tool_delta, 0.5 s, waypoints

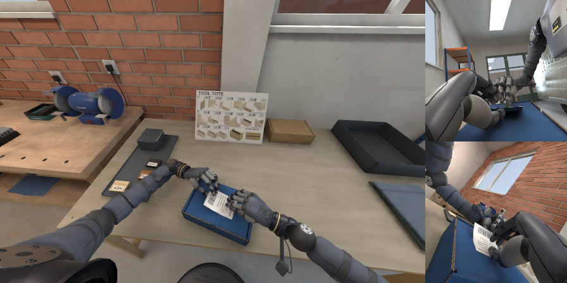R 67 524 215, -67 61 42, -52 -79 32, 7, tips 15 38 123, 21 60 125, 4 60 125, -13 60 121, -27 63 109. L -5 510 259, 64 41 -66, -58 81 -6, 15, tips 14 -30 124, 21 -61 125, 4 -60 125, -13 -60 122, -27 -61 110. Base. Head 11 43. Camera 616, 0 68 73, 100 0 0

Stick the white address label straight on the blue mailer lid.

R499494504501500500528t499471503i500500500m500500500r500501500l500500500 L501504489500500500503t502503501i500500500m500500500r500500500l499498500 B500500500
